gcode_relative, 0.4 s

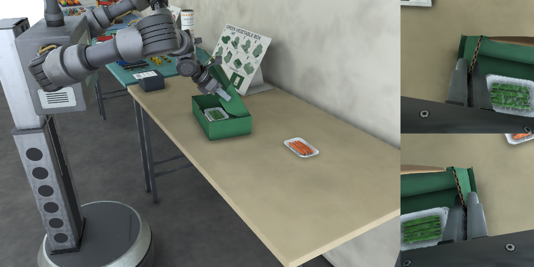R 640 -157 994, 70 9 -71, 15 -99 2, 3. L 610 87 994, 70 9 -71, 11 -99 -1, 3. Base. Camera 391 -1337 1517, 11 86 -49, 99 -14 -3

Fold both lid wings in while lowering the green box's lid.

T1 G91 G1 X-21.5 Y-2.7 Z-38.1 A0.0 B-5.6 C0.0 S0.0
T2 G91 G1 X-21.6 Y-3.4 Z-37.4 A0.8 B-5.5 C0.2 S0.0
